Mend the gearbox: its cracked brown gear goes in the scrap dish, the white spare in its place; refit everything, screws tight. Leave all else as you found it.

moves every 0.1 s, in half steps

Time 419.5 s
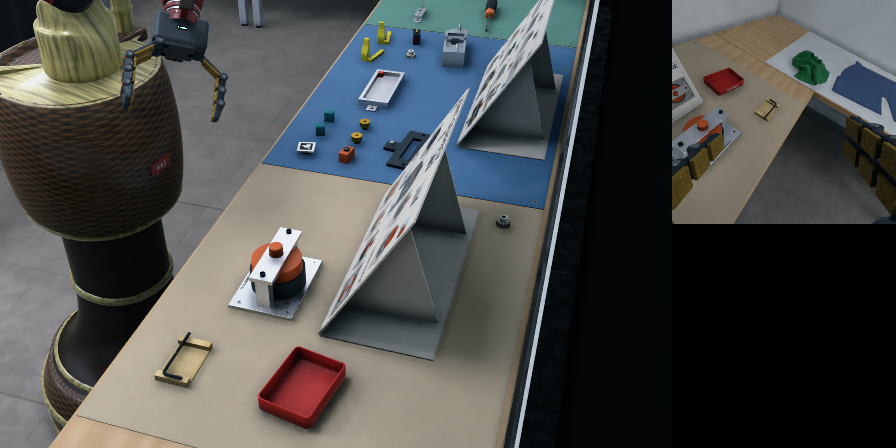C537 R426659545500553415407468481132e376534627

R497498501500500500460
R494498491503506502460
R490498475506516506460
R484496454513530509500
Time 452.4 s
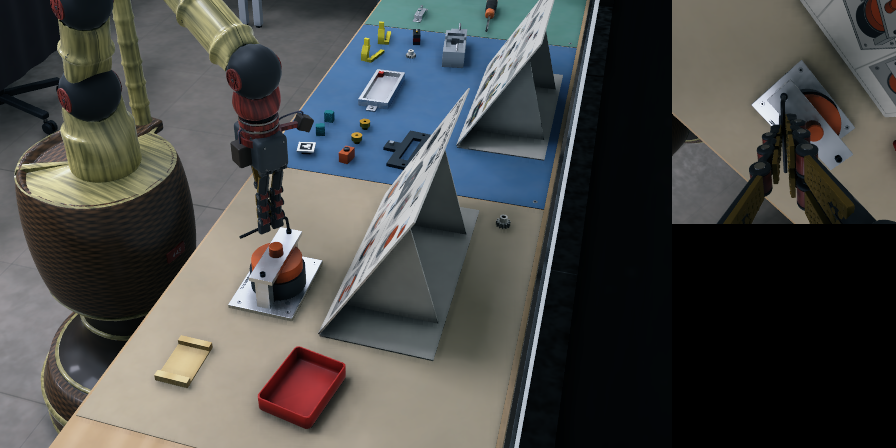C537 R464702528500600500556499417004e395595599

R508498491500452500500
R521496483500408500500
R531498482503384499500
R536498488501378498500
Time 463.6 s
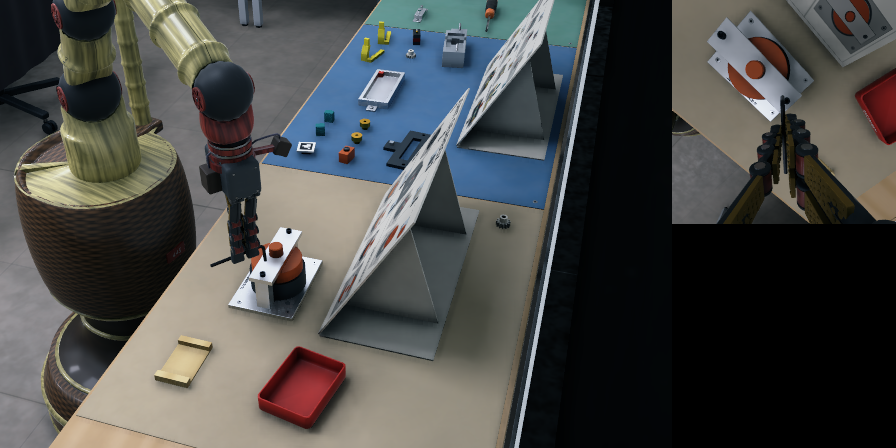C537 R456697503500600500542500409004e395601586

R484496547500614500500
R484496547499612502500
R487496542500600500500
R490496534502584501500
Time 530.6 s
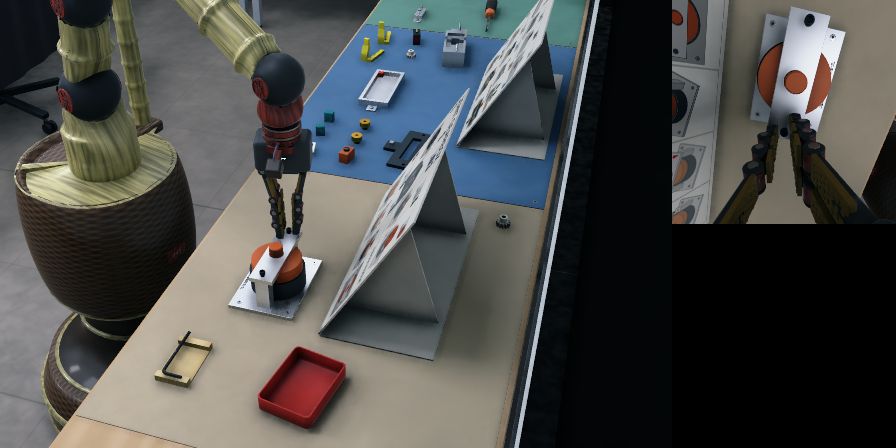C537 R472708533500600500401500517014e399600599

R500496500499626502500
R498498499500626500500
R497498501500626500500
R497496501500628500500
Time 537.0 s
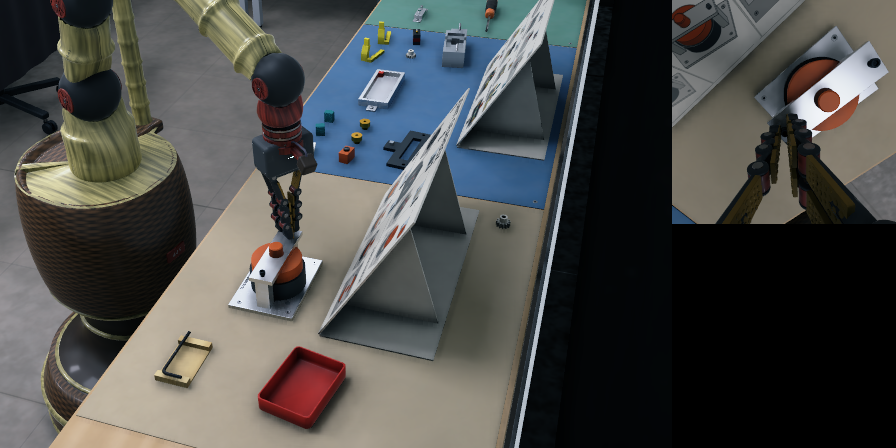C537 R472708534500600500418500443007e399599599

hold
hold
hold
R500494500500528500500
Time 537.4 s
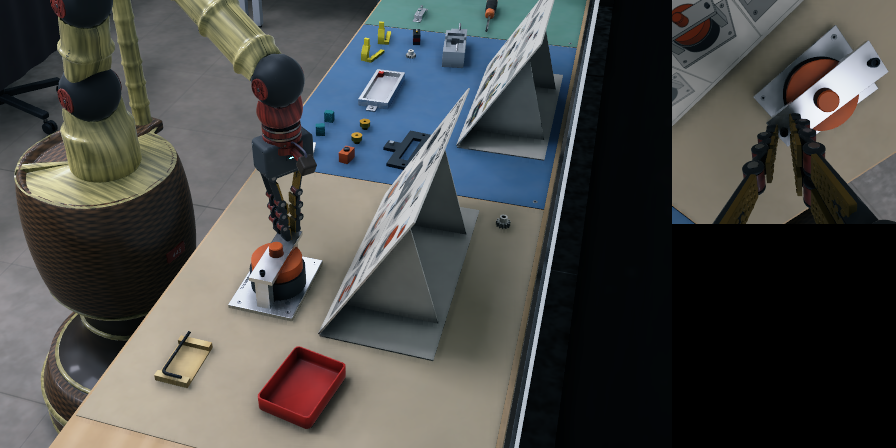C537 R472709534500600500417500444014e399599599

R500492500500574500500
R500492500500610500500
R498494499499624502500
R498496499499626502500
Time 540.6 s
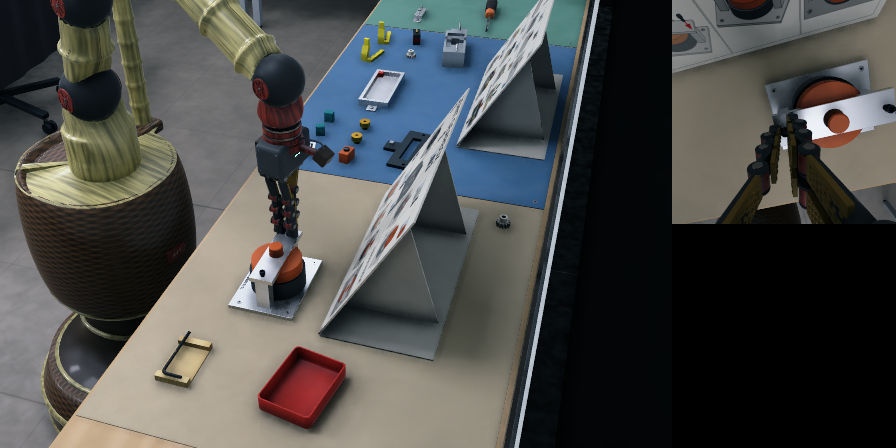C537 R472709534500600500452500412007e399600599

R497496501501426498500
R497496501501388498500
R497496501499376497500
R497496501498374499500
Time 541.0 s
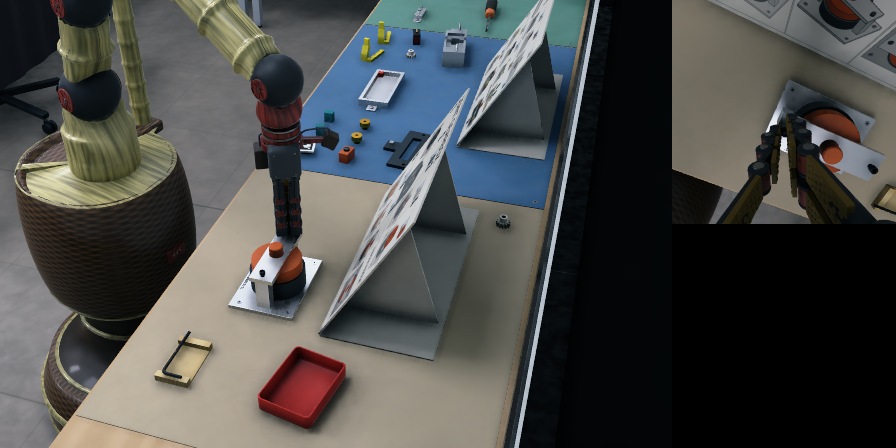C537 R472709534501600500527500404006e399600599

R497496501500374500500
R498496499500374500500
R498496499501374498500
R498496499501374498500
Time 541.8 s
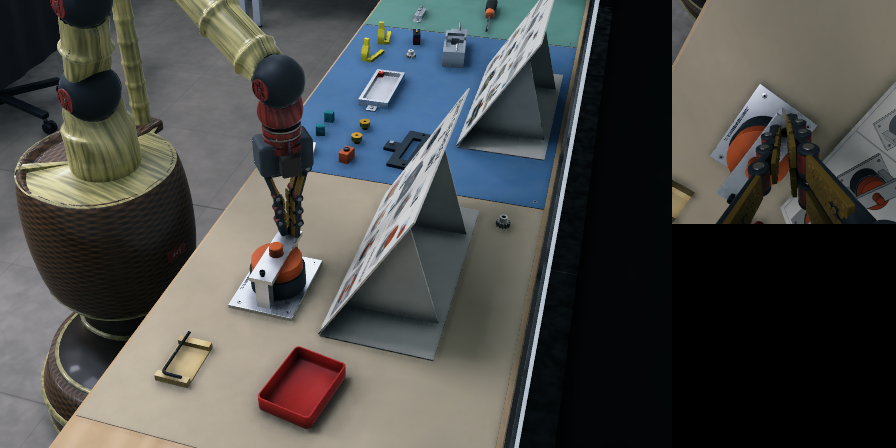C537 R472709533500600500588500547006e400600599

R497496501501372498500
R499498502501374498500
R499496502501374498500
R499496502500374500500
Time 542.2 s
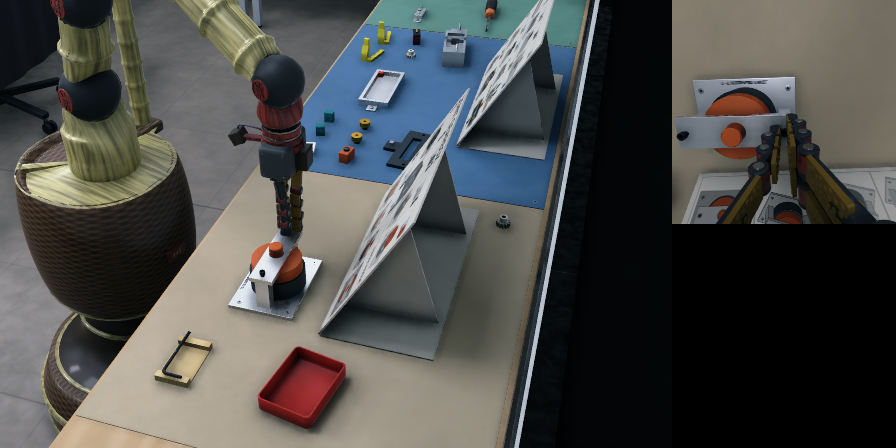C537 R472708533500600501517499598006e400600599

R500498500498374499500
R499498502498374499500
R499496502500374500500
R499496502500374500500
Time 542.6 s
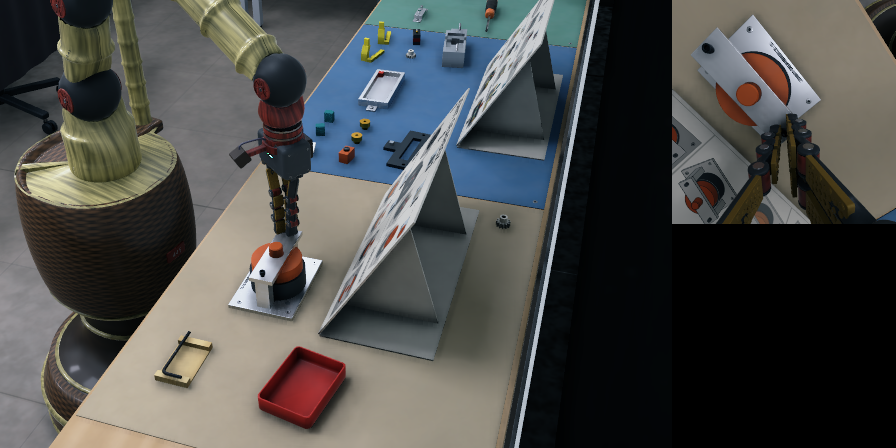C537 R472709533499600500443500582006e400600599

R499498502501374498500
R499496502501374498500
R499496502501374498500
R499496502498374499500
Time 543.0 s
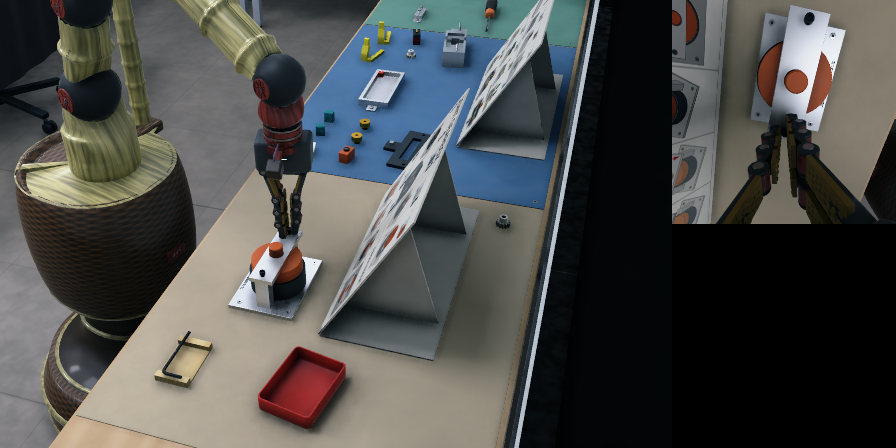C537 R472709533500600500400500496006e400600599

R496498502498374499500
R496496502500400500500
R497498501500448500500
hold
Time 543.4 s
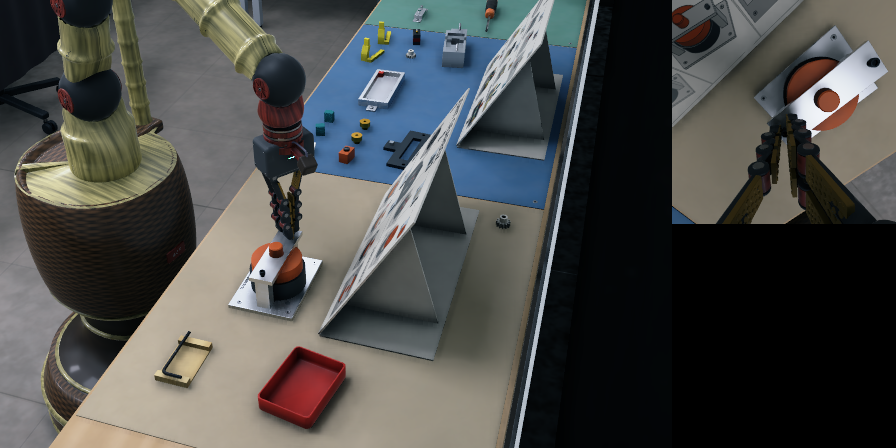C537 R472709534500600499418500443006e399600599

hold
hold
R497496501500500500508
hold
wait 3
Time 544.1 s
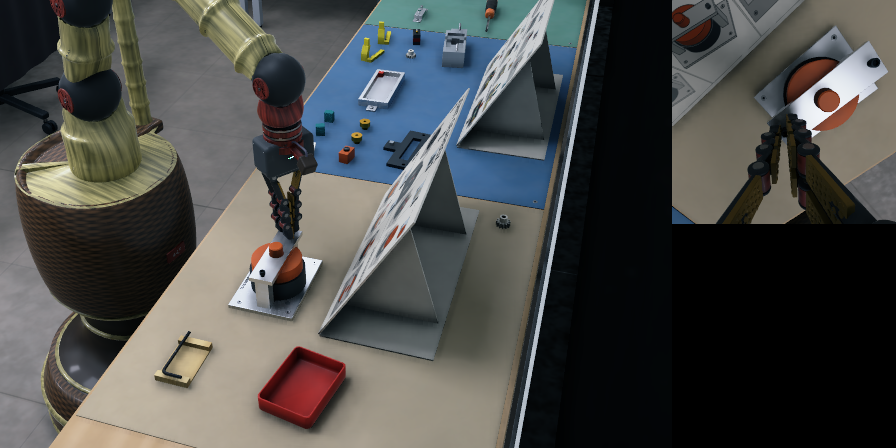C537 R472709534500600499418500443006e399600599

hold
hold
hold
R499490502
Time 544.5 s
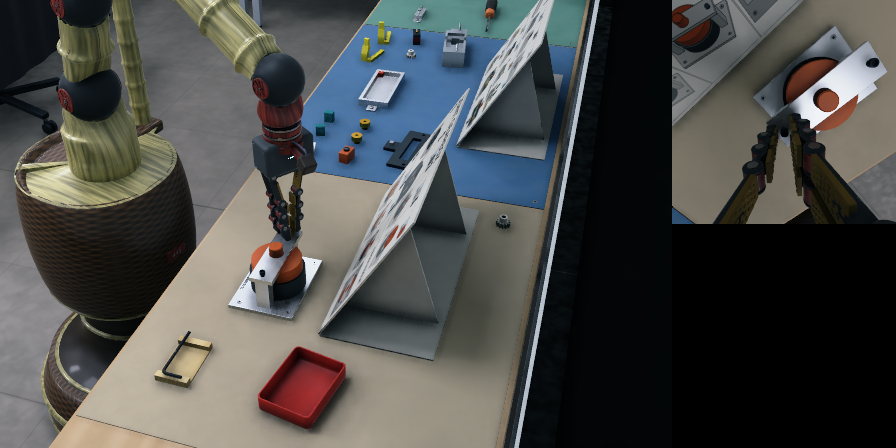C537 R472709534500600499418500443014e399600599

R499480502
R498468499501506498540
R496460495500518500540
R493462478500544500540
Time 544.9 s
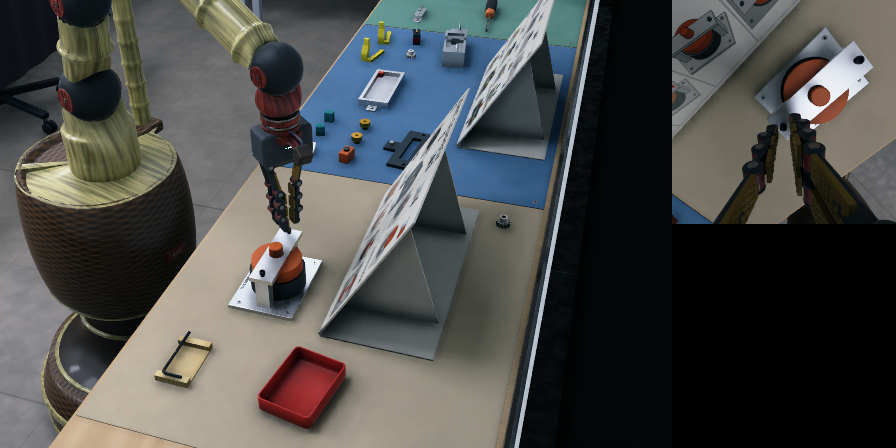C537 R472702533500600499413500450015e398599600

R486476455500576500540
R480492442500594500540
R479500441500590500535
R483502456500574500500
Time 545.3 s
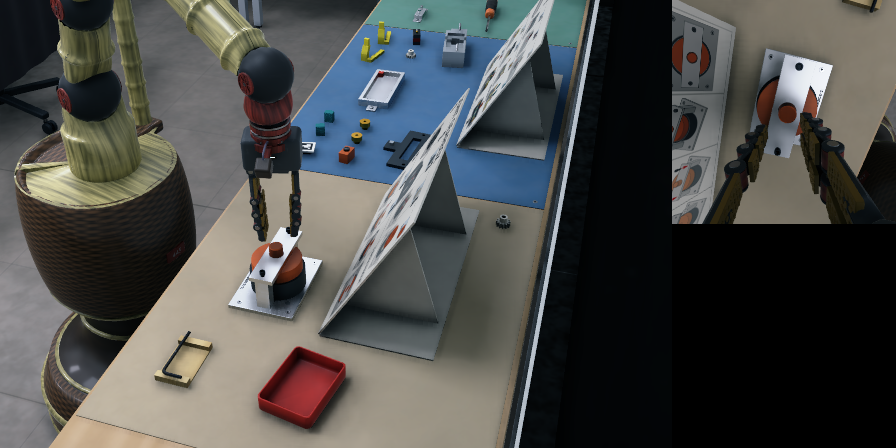C537 R468701521500600500400500509044e398600595

R490506472500554500500
R493506488499534502500
R498502496
hold
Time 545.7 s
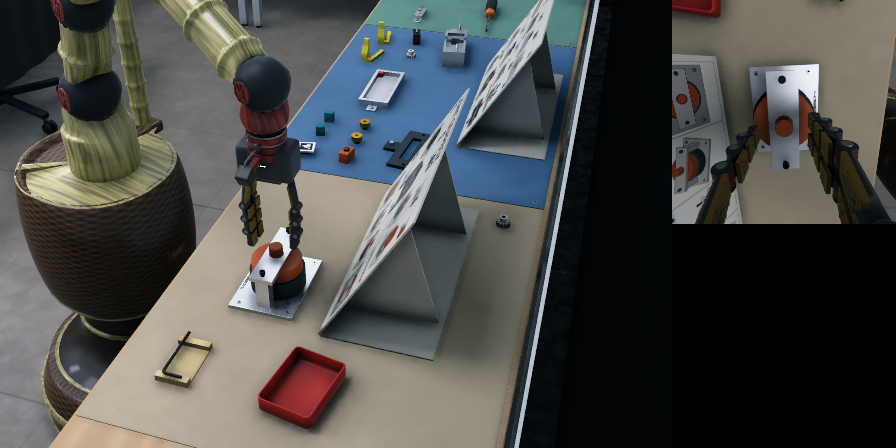C537 R468703519500600500405500530058e399601593

hold
hold
R498506503
R498516503
R498526503
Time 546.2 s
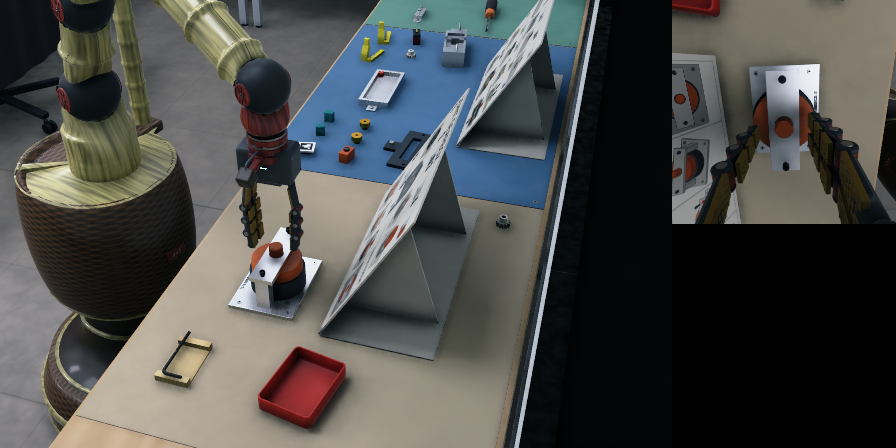C537 R468704519500600500404500529058e399602593

R496528502
R496524502
R498516503500500500473
R499506502
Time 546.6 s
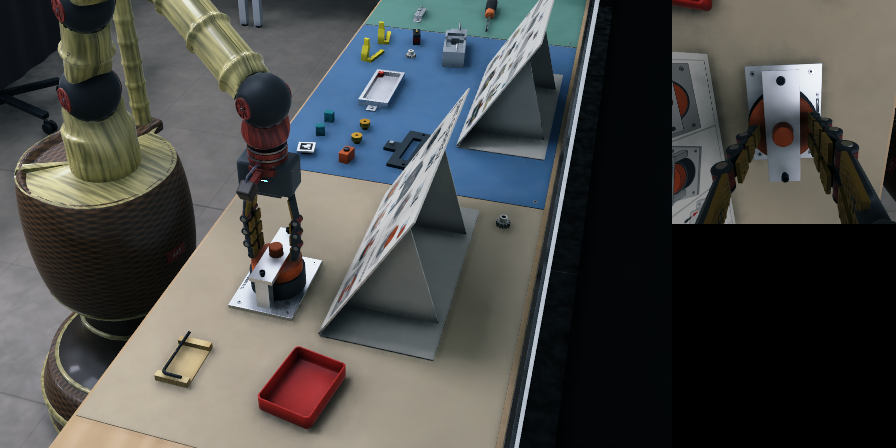C537 R467710519499600500404500529058e400603592

hold
hold
hold
hold
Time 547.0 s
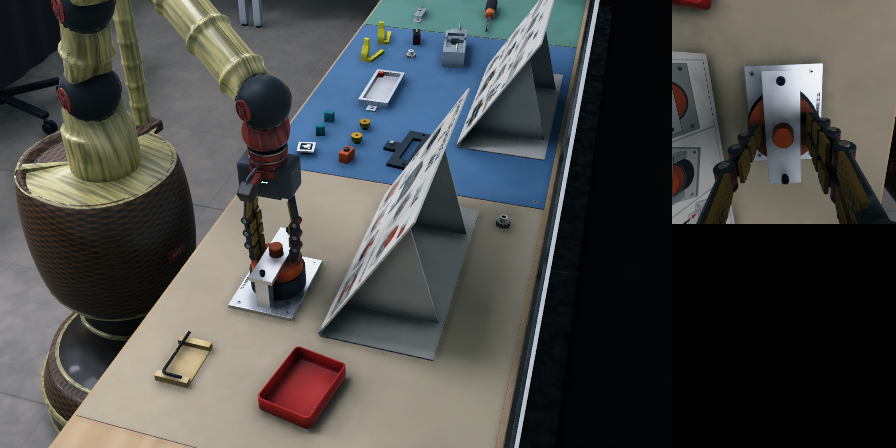C537 R467710519499600500404500529051e400603591

hold
hold
hold
hold
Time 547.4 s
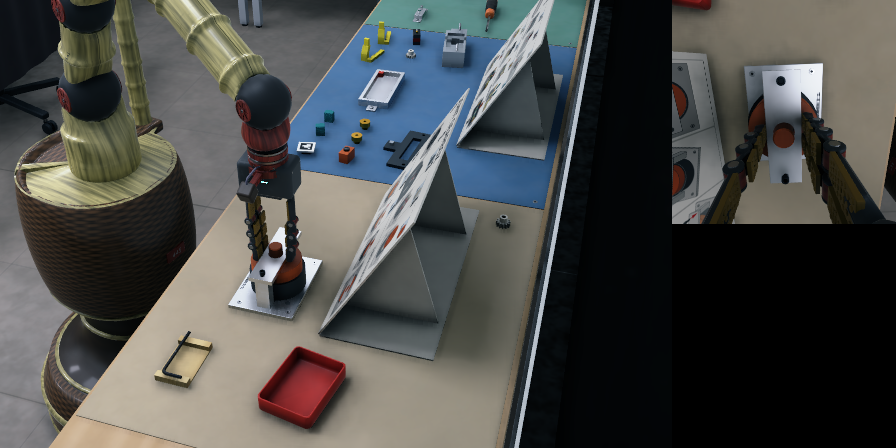C537 R467710519500600500404500529042e400603591

hold
hold
R499492502
R499488502
R499484502
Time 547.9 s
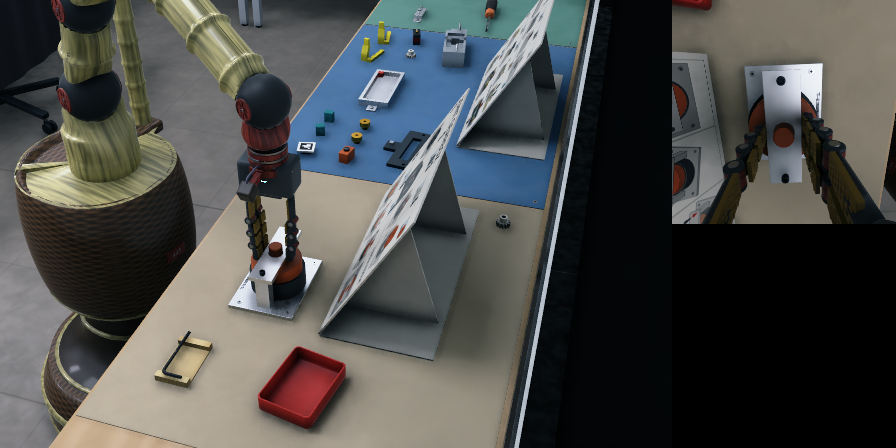C537 R467709519499600500404500529041e400603592

R499484502
R499484502
R499480502
R499476502
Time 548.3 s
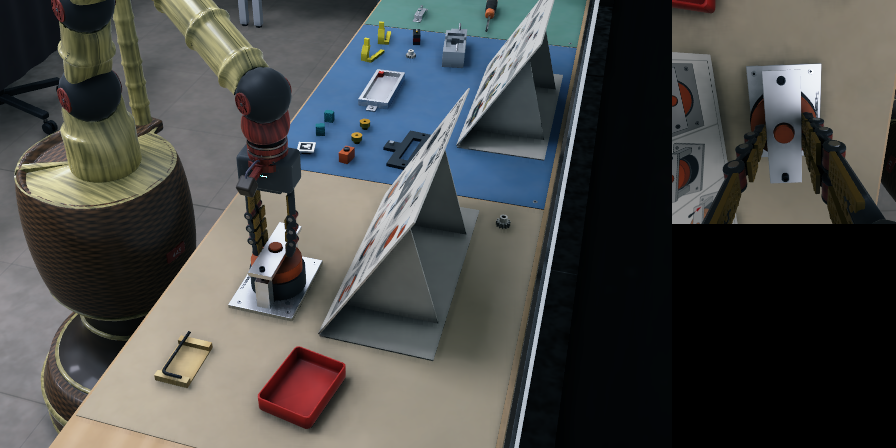C537 R467707519500600500404500529041e400602592

R499472502
R499470502
R496468502
R491466503
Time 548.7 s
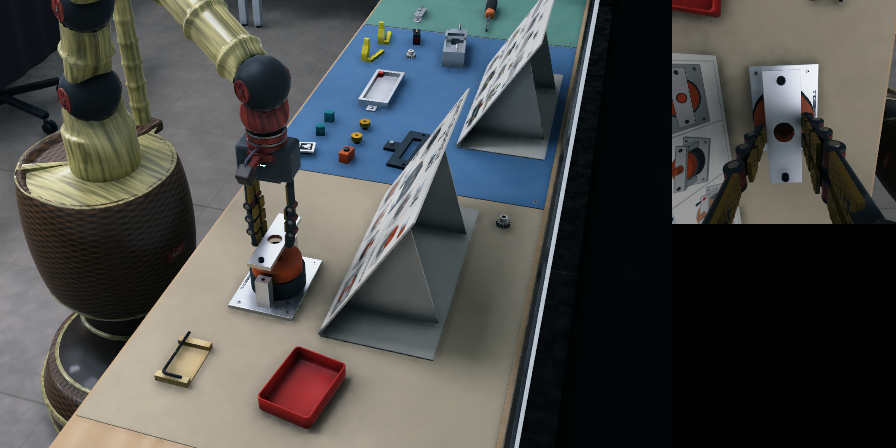C537 R467702519499600500404500529041e399601593

R480468509
R451480516
R422494525
R401506531
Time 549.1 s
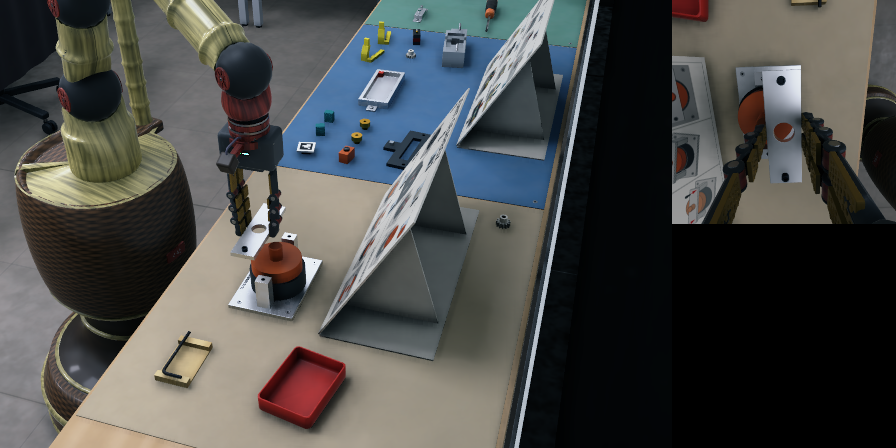C537 R458698522500600499404500529041e392597598

R400518533
R422550525
R449578517
R476594508
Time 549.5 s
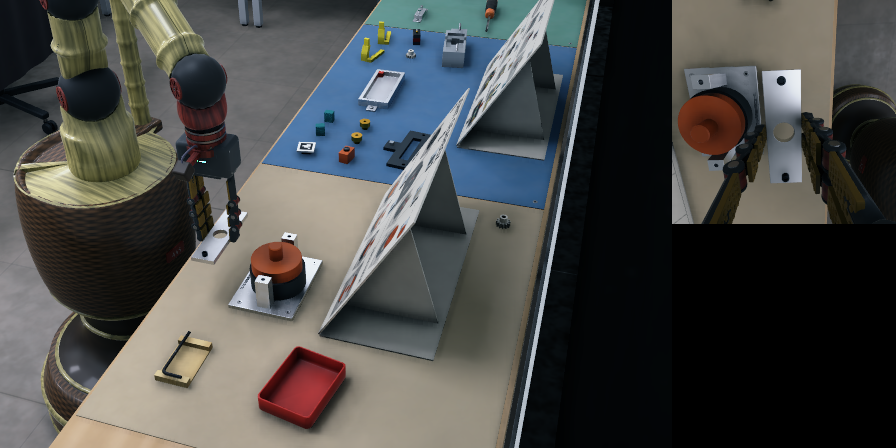C537 R442708527500600500404500529041e384594603

R490586505500500500500
R495566504
R498546503
R499528502
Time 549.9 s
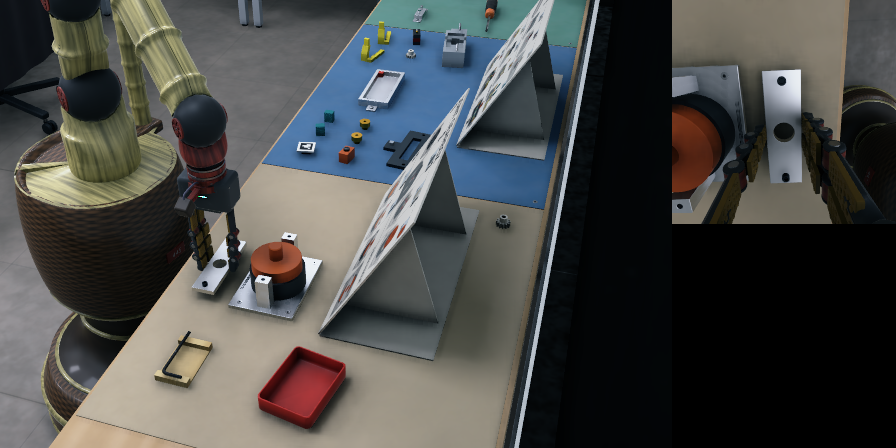C537 R441723527500600500404500529041e387598598

R499518502
R499508502
hold
hold
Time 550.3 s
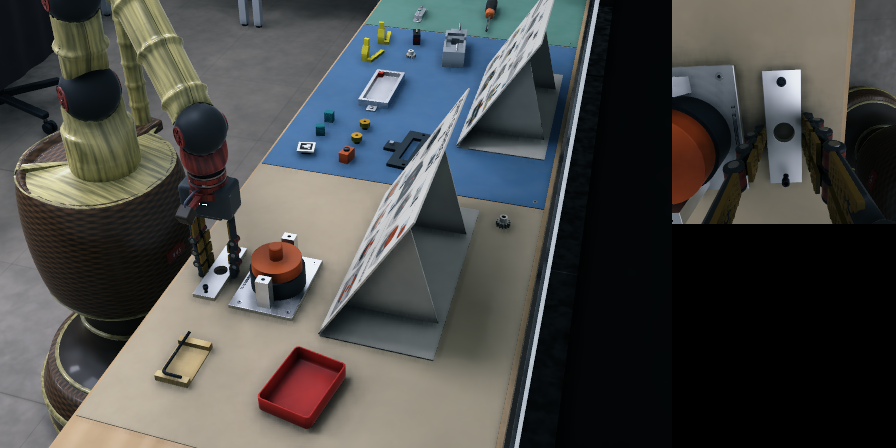C537 R441726527500600500404500529041e388599597

R499498502500500500515
hold
hold
hold
hold
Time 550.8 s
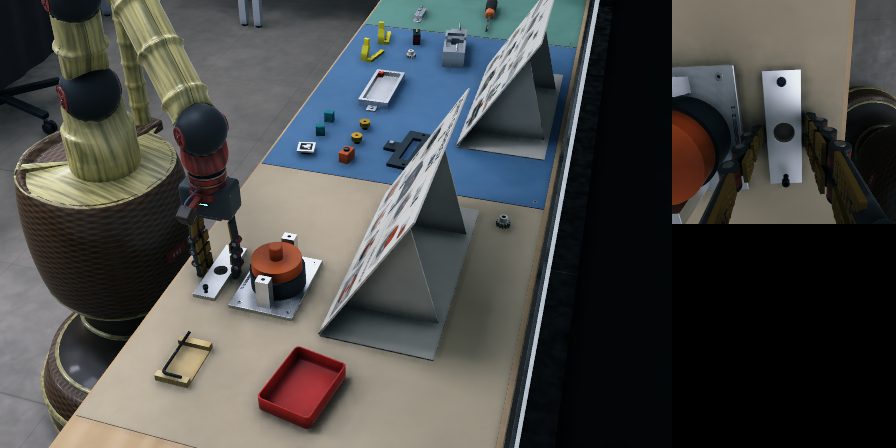C537 R441726527500600500404500529053e388599597

hold
hold
hold
R499488502
R499474502
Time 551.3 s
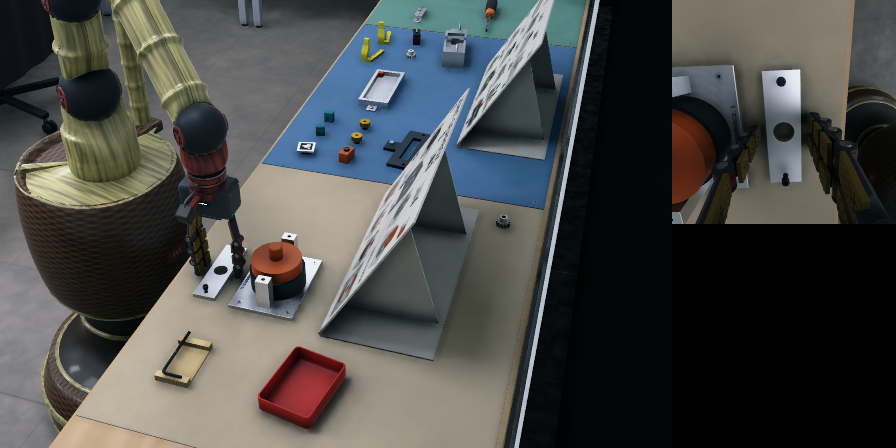C537 R441725527500600500404500529057e388599597

R499458502498498499483
R502446501494492498500
R507430500487480499500
R516412498476462496500
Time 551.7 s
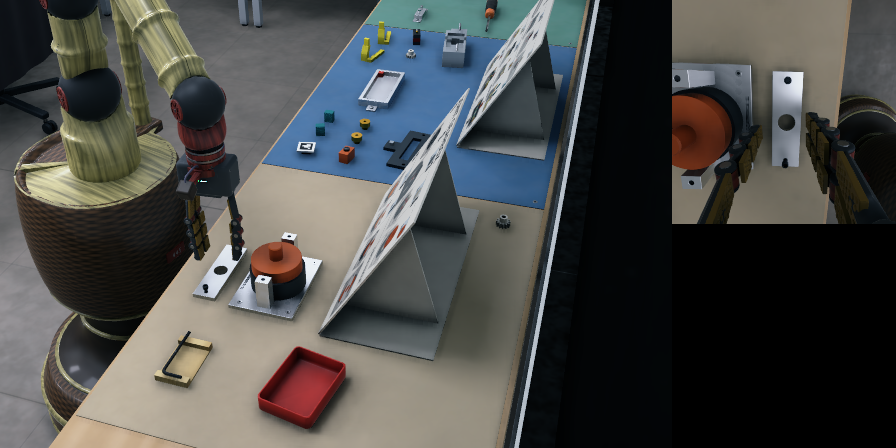C537 R442714527501600493402503520049e385595603

R538410493467450495500
R570426491464444496500
R590454487467446500500
R592480483468454501500
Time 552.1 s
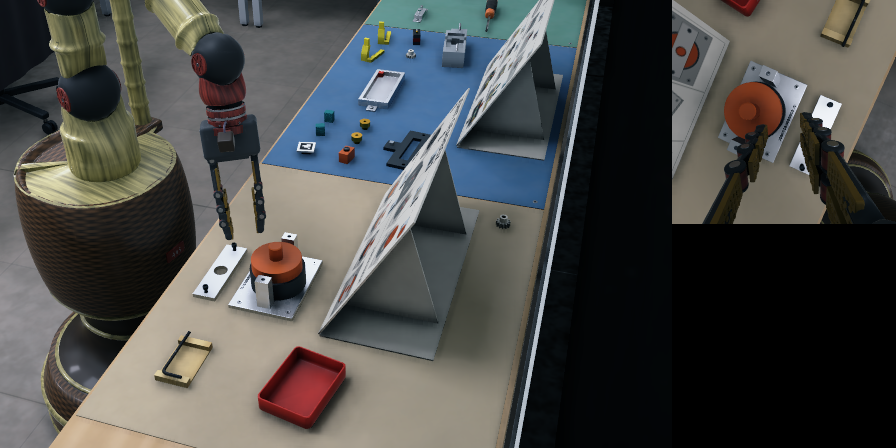C537 R456701524509595472402504480040e382592612

R573498487474464500500
R549504494481474500500
R525504497489484498500
R510502499
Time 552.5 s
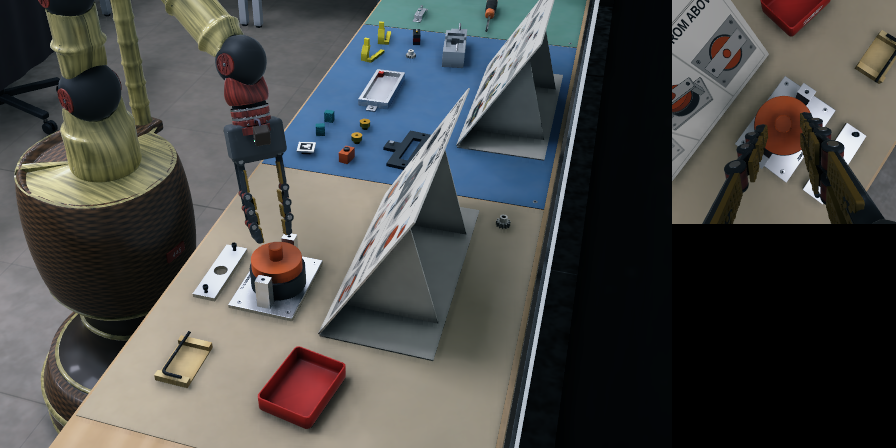C537 R466702523515592463407500464040e385593612

R500500500498498499500
hold
R497498501
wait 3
R497498498
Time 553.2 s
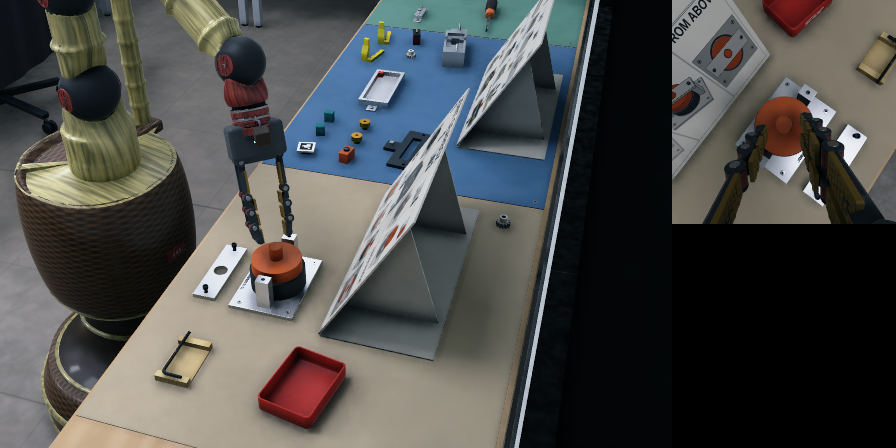C537 R466702523515591462407500464040e385593612

hold
hold
hold
R499506497
R502514494
